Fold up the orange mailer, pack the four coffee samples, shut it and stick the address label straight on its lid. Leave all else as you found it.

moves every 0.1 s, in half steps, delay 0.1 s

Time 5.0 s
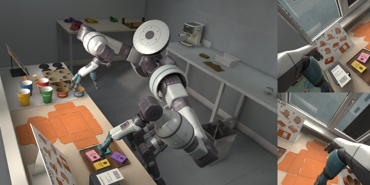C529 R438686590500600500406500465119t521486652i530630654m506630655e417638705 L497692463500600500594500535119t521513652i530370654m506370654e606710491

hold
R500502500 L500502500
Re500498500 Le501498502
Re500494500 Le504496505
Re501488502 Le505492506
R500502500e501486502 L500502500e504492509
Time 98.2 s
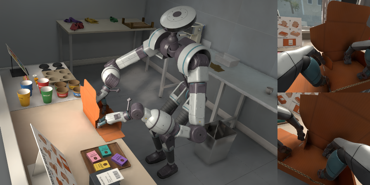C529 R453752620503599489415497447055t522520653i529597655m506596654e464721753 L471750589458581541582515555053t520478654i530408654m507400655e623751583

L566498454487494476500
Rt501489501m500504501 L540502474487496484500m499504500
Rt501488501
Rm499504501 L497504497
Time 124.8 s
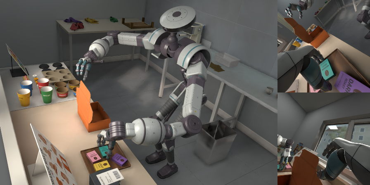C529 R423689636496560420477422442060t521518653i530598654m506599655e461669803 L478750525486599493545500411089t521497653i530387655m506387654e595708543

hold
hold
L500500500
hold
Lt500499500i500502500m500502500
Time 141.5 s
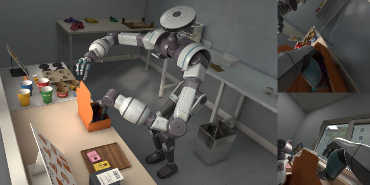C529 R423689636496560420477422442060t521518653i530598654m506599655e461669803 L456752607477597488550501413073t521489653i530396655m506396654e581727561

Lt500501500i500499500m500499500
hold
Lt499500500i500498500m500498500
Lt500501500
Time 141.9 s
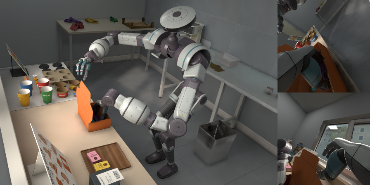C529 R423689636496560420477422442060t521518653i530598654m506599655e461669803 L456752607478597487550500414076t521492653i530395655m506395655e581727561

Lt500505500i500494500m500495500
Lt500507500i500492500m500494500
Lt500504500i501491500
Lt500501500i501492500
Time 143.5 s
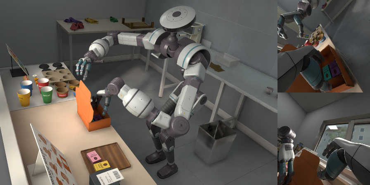C529 R423689636496560420477422442060t521518653i530598654m506599655e461669803 L461729598480597485562501422089t521497653i530388655m506388655e581719554

L546494418503462500500
L546496418503462497500
L546496418503462497500
L544496417501462498500
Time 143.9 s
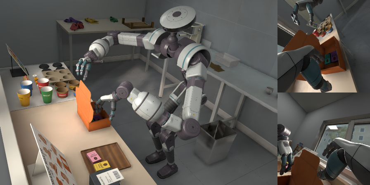C529 R423689636496560420477422442060t521518653i530598654m506599655e461669803 L470727581485597482581502442088t521497653i530388655m506388655e596718549

L540498416501462498500
L529502414503462500500
L516508414503462500500
L504510409501462498500
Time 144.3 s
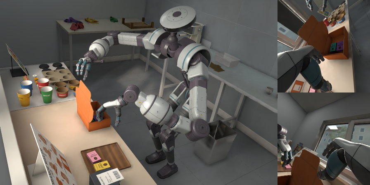C529 R423689636496560420477422442060t521518653i530598654m506599655e461669803 L478727563491598481594502467088t521497653i530388655m506388655e609716546

L497514408501460498500
L492516407500460500500
L492516407500462500500
L494514405501462498500
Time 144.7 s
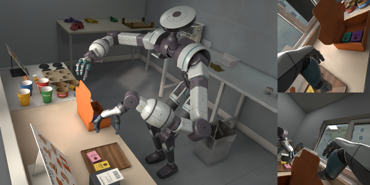C529 R423689636496560420477422442060t521518653i530598654m506599655e461669803 L477730544497598481600502495088t521497653i530388655m506388655e611715546

L494514405501462498500
L492514407500462500500
L492516407500462500500
L492516407500462500500
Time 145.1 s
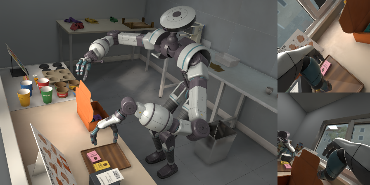C529 R423689636496560420477422442060t521518653i530598654m506599655e461669803 L476733524503599483597501522088t521497653i530388655m506388655e608715546

L493514410501462498500
L493514413501464498500
L493512428500470500500
L496508449498478499500
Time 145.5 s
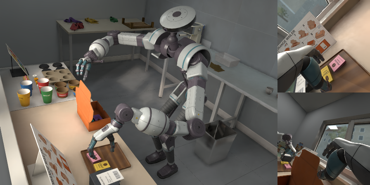C529 R423689636496561420477422442060t521518653i530598654m506599655e461669803 L476736507507599487589500545088t521497653i530388655m506388655e602715546

L498504472497488500500
L496500489
hold
hold
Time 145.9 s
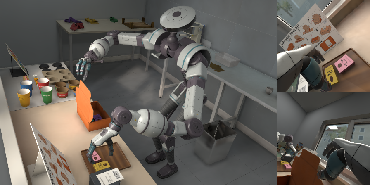C529 R423689636496560420477422442060t521518653i530598654m506599655e461669803 L475737500508599487584500554088t521497653i530388655m506388655e599715547

L500502500500500500500
L501508498500502500500
L503520497500506500500e510498498
L504534493500508500500
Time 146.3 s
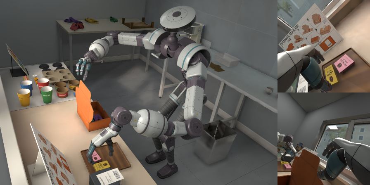C529 R423689636496560420477422442060t521518653i530598654m506599655e461669803 L475738499508599487585500553088t521497653i530388655m506388655e599715547

L505548491500510500500
L504552493500508500500
L503546497500504500500
L500534500
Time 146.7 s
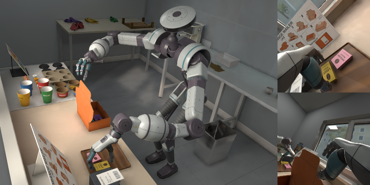C529 R423689636496560420477422442060t521518653i530598654m506599655e461669803 L476748498508599486588500548088t521497653i530388655m506388655e602716547

L500524500
L500514500
L500506500
L500502500
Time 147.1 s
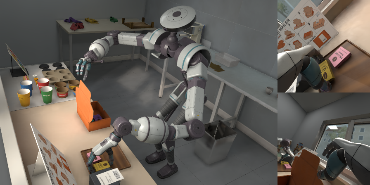C529 R423689636496560420477422442060t521518653i530598654m506599655e461669803 L476752498508599486588500548088t521497653i530388655m506388655e603718548

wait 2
Lt501497500i500504500m500503500
Lt501496500i500505500m500505500
Lt500496500i500505500m500505500
Lt500496500i500506500m500505500
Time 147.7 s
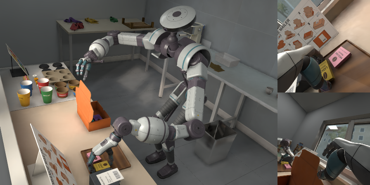C529 R423689636496560420477422442060t521518653i530598654m506599655e461669803 L476752498507599486588500548083t521494653i530390654m506391655e603718549

Lt500496500i500506500m500505500
Lt500496500i500506500m500505500
Lt500501500i500506500m500500499
Li500506500m500499500
